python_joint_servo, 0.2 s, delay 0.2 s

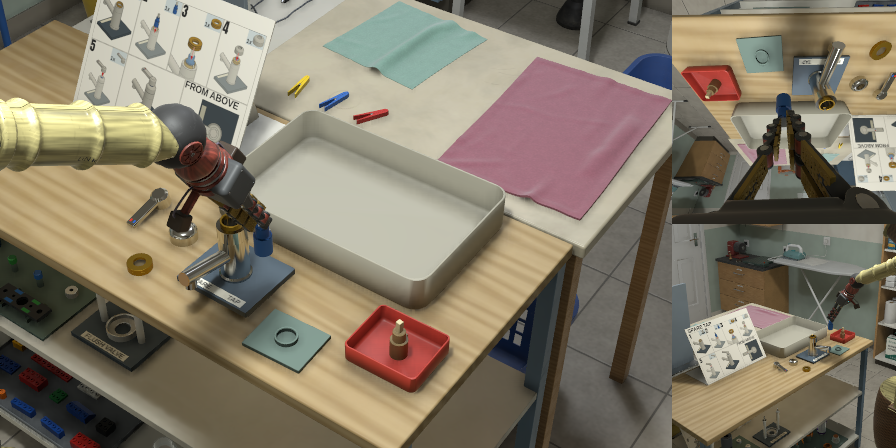R joints -2 -15 21 112 10 31 -17, 569 38 224, 52 10 -85, -20 98 -1, 8. Torso joints 74. Camera -201 -964 1299, 51 55 -66, 73 -69 -1
arm.servo_j([-0.026, -0.257, 0.369, 1.949, 0.167, 0.536, -0.301])
arm.gripper.move(0.008)
torso.move(0.074)

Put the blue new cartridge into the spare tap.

arm.servo_j([-0.240, -0.181, 0.349, 1.869, -0.054, 0.552, 0.091])
arm.gripper.move(0.000)
